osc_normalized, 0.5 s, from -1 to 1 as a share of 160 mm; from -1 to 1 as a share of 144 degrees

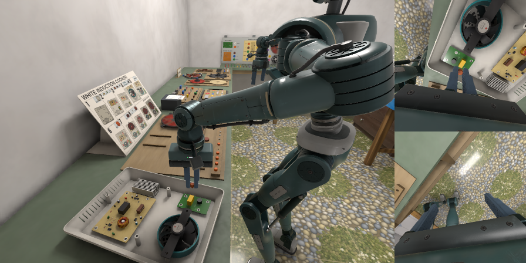R 378 -282 982, 0 0 -100, 0 -100 0, 110. L 166 536 881, 0 -1 -100, 79 62 -1, 11. Base. Camera -131 849 1275, 58 -66 -47, -75 -66 -1

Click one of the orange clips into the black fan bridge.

[0.000, 0.000, 0.000, 0.000, 0.000, 0.000, -1.00, -0.089, 0.230, -0.195, 0.000, -0.003, -0.007, 0.87, 0.000, 0.000, 0.000]
